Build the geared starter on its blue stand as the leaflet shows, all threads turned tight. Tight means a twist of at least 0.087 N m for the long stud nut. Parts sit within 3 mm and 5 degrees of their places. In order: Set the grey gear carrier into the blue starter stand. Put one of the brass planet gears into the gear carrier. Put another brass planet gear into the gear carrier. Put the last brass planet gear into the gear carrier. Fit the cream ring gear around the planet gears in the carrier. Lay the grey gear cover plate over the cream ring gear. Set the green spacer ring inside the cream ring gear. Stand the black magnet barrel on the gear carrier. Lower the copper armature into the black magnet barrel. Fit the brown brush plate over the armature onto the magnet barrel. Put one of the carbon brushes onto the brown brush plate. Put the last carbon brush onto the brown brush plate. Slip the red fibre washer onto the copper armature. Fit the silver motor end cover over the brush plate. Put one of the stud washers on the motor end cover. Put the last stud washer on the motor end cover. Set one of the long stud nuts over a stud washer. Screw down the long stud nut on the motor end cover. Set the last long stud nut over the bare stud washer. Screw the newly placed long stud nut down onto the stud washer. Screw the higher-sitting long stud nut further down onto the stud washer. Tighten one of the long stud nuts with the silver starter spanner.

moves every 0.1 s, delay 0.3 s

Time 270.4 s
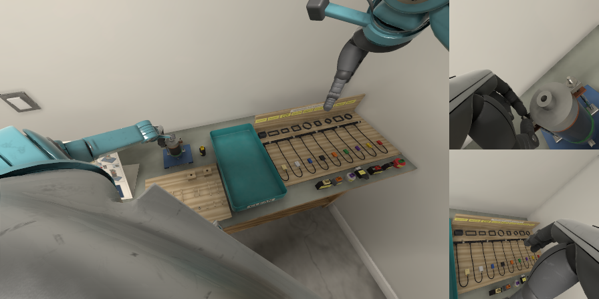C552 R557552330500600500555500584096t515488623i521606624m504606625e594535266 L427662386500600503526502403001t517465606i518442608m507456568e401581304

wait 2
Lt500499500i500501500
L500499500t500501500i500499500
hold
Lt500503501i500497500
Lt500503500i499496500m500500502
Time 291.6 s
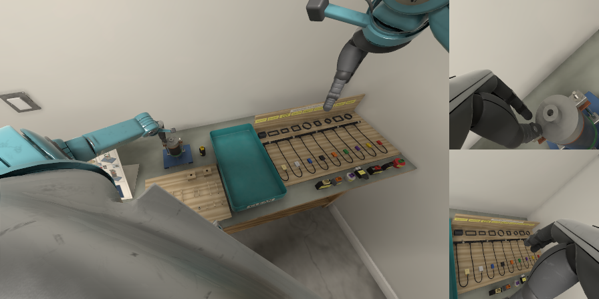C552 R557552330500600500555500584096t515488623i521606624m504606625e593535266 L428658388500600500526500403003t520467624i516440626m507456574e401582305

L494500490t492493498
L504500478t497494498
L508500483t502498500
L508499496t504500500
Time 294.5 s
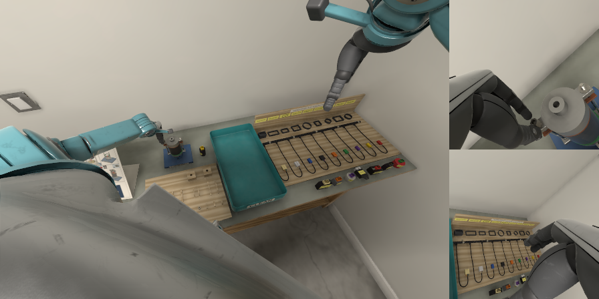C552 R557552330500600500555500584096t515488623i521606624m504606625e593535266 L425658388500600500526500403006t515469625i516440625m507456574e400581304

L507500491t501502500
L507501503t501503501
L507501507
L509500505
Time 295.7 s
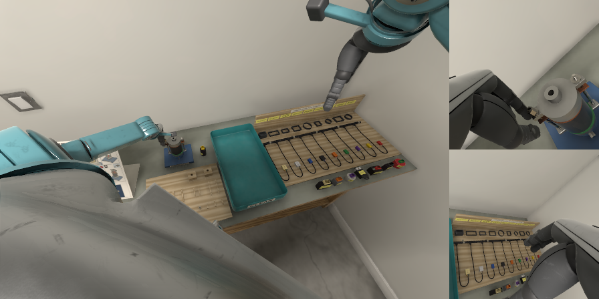C552 R557551330500600500555500584096t515488623i521606624m504606625e594535267 L428658385498600499527500404003t515467625i516442625m507456574e401582303

L491499494t500497499i500500499
L490500495t499497499i500501500
L491500499t499496499
L492500503t499496499
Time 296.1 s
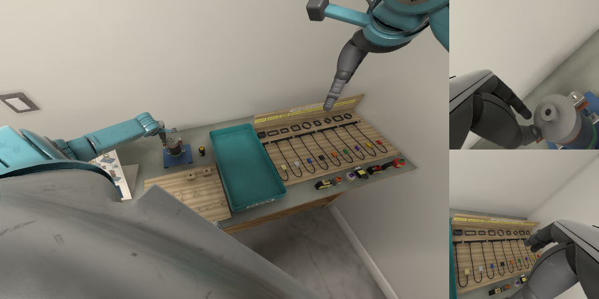C552 R557552330500600500555500584096t515488623i521606624m504606625e593535266 L428658388500600500526500403007t516469625i515439626m507456574e402582305

L492500504
L493498500t500497499
L497495494t500498500
L504491491t500501500
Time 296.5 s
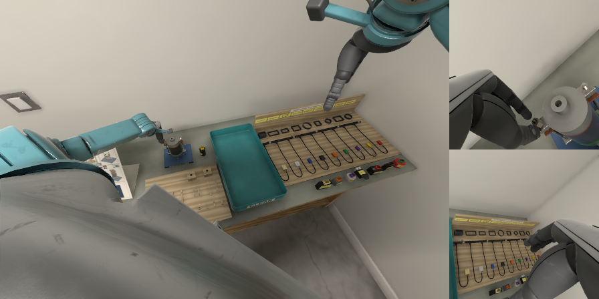C552 R557552330500600500555500584096t515488623i521606624m504606625e593535266 L425658388500600500526500403004t515467624i515439626m507456574e400581304

L510488493
L509490496e496494502
L504495499
L501499500
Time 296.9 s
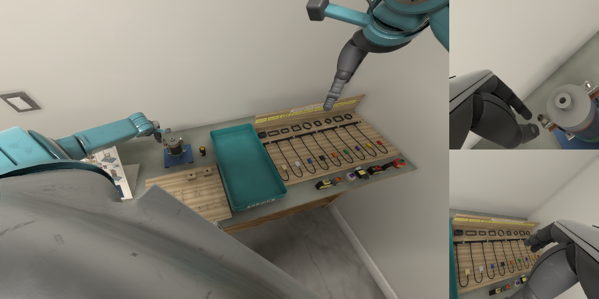C552 R557552330500600500555500584096t515488623i521606624m504606625e594535266 L425655386500600500526500403002t515465624i515440626m507456574e398579303

hold
hold
L503493496500501500500t501503501i500497500
L508487490500502500500
L516496477500505500500t500503500
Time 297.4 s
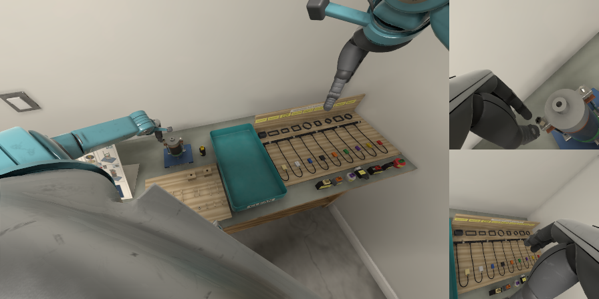C552 R557551330500600500555500584096t515488623i521606624m504606625e594535266 L426653386500600500526500403003t515467624i515440626m507456574e397577303

L524511464500508500500
L528520458500509500500
L529520457500509500500
L529521457500509500500
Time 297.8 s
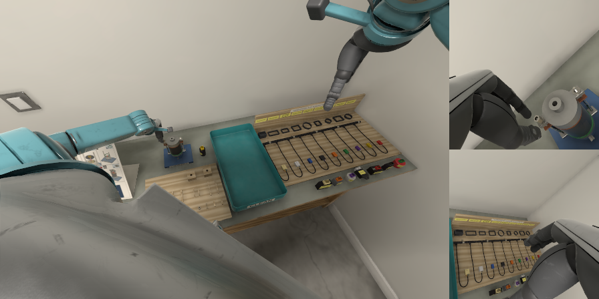C552 R557551330500600500555500584096t515488623i521606624m504606625e594535266 L430650381500600500522500403007t515469625i516437626m507456574e395575302

L529521457499509500500e503514481
L529520457499509500500e504514482
L530520458500510499500e506515480
L530521458500510499500e508517478
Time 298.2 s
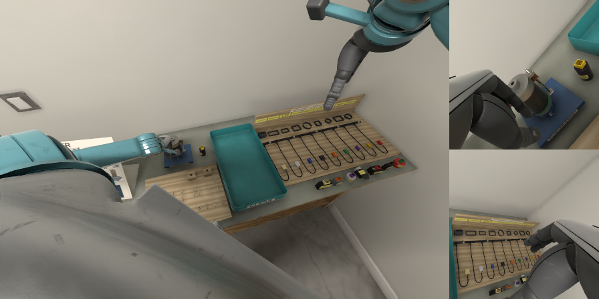C552 R557551330500600500555500584096t515488623i521606624m504606625e594535266 L442658363500600500509501400008t515470624i516437626m507456574e394581293

L529520457500509500500e510517478
L529520457500509500500
L529520458500509500500
L529520458499509500500
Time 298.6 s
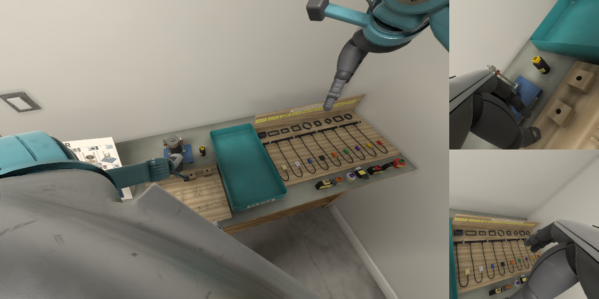C552 R557552330500600500555500584096t515488623i521606624m504606625e594535266 L454667346500600500495500400008t515470624i516437626m507456574e397588285

L527519459499509500500
L522516467500507500500
L516511477500505499500
L508506488e503503497
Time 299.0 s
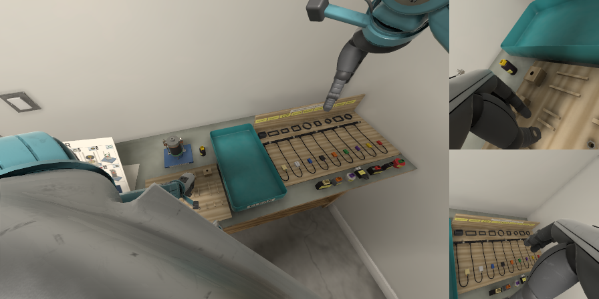C552 R557552330500600500555500584096t515488623i521606624m504606625e594535266 L466675328500600500483500401008t515470624i516437626m507456574e402595275

L502502496500501500500
L500500500
L500500500
hold
